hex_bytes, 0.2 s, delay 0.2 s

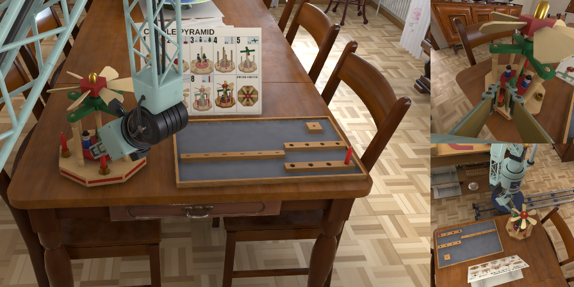R -277 678 934, -55 64 54, 71 1 71, 11. Base. Camera 1544, 2 57 82, 100 -4 0

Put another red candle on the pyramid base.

7D07FE825800800800FFF800800800
